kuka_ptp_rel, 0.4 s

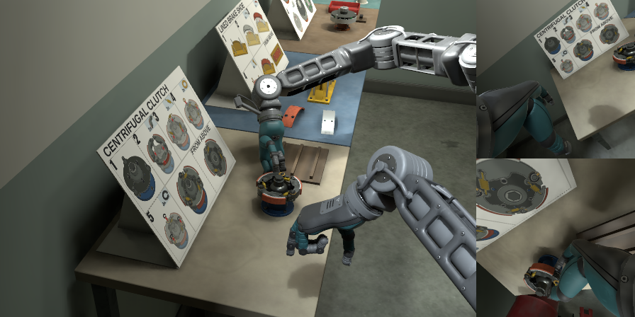R joints 56 69 -70 89 128 -72 89, 492 -273 69, -10 99 -8, 1 -8 -100, 22, tips 15 21 124, 15 73 126, 7 43 74, -10 40 66. L joints 82 54 -79 129 57 -77 60, 469 118 159, 0 0 -100, -95 30 0, 56, tips 15 2 124, 15 -95 126, 6 -44 74, -10 -40 66. Torso joints 288. Base. Camera 656 793 802, -6 -84 -55, -100 7 1

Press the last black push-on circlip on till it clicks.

R: PTP_REL {A1 -0.06, A2 0.12, A3 0.08, A4 -0.24, A5 0.09, A6 -0.24, A7 -0.28}
R: GRIP(21.3)
R: SET_index({index_x 0.0, index_y -1.2, index_z -0.8})
L: PTP_REL {A1 0.00, A2 -0.05, A3 0.00, A4 -0.02, A5 -0.02, A6 -0.01, A7 0.03}
